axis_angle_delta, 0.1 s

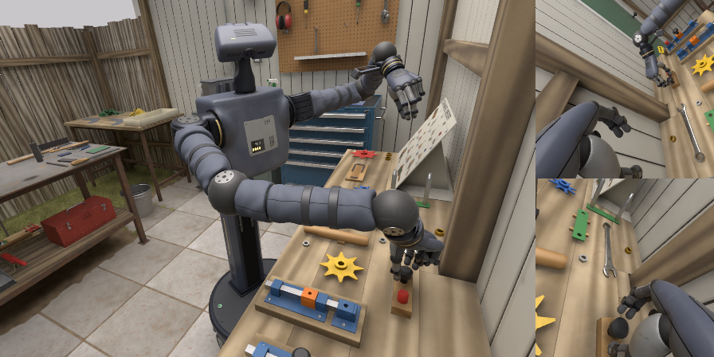R 657 -43 59, 0 1 -100, 5 100 1, 39, tips 15 18 125, 24 73 125, 6 73 126, -10 40 66, -21 39 59. L 462 280 302, 38 5 -92, -66 72 -23, 47, tips 15 -16 124, 24 -78 126, 7 -78 125, -10 -40 66, -21 -39 59. Base. Camera 850 -530 508, -73 54 -42, 62 78 -8

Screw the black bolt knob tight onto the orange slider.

right position: 0.0 0.0 -0.5; gripper: 3.1; thumb: 0.0 0.5 0.0; index: 0.0 -0.5 0.0; middle: 0.0 -0.6 0.0; ring: 0.0 0.0 0.0; little: 0.0 0.0 -0.1
left position: 0.0 0.0 0.0; gripper: 4.8; thumb: 0.0 0.0 0.0; index: 0.0 0.0 0.0; ring: 0.0 0.0 -0.1; little: 0.0 0.0 0.0
base: 0.0 0.0 0.0
